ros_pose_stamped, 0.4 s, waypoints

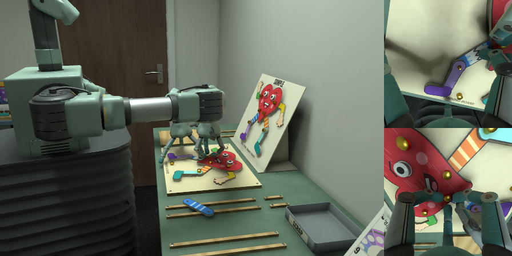R 530 25 23, -1 1 -100, -73 68 1, 21, tips 0 -18 133, 16 9 133, -16 9 133. L 455 98 6, 10 -9 -99, 72 -68 13, 142, tips 0 71 143, 98 -57 127, -96 -56 128. Base. Camera 118 -885 477, 33 89 -32, 94 -35 0
right_pose: {position: {x: 0.5304, y: 0.0253, z: 0.0229}, orientation: {x: 0.399, y: -0.917, z: -0.004, w: 0.002}}
right_gripper: {position: 0.0205}
right_thumb: {thumb_x: 0.0000, thumb_y: -0.0183, thumb_z: 0.1327}
right_index: {index_x: 0.0158, index_y: 0.0094, index_z: 0.1328}
right_middle: {middle_x: -0.0157, middle_y: 0.0089, middle_z: 0.1327}
left_pose: {position: {x: 0.4550, y: 0.0978, z: 0.0056}, orientation: {x: 0.917, y: 0.394, z: 0.028, w: 0.062}}
left_gripper: {position: 0.1421}
left_thumb: {thumb_x: 0.0000, thumb_y: 0.0710, thumb_z: 0.1430}
left_index: {index_x: 0.0977, index_y: -0.0565, index_z: 0.1266}
left_middle: {middle_x: -0.0961, middle_y: -0.0556, middle_z: 0.1280}
base: {forward: 0.0000, left: 0.0000, turn_left: 0.000}

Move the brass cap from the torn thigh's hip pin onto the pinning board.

right_pose: {position: {x: 0.5321, y: 0.0255, z: 0.0072}, orientation: {x: 0.402, y: -0.916, z: -0.004, w: 0.003}}
right_gripper: {position: 0.0202}
right_thumb: {thumb_x: 0.0000, thumb_y: -0.0173, thumb_z: 0.1319}
right_index: {index_x: 0.0159, index_y: 0.0096, index_z: 0.1328}
right_middle: {middle_x: -0.0147, middle_y: 0.0087, middle_z: 0.1319}
left_pose: {position: {x: 0.4537, y: 0.1003, z: -0.0104}, orientation: {x: 0.913, y: 0.406, z: 0.009, w: 0.023}}
left_thumb: {thumb_x: 0.0000, thumb_y: 0.0653, thumb_z: 0.1455}
left_index: {index_x: 0.0976, index_y: -0.0565, index_z: 0.1267}
left_middle: {middle_x: -0.0973, middle_y: -0.0568, middle_z: 0.1263}
base: {forward: -0.0001, left: 0.0000, turn_left: 0.000}
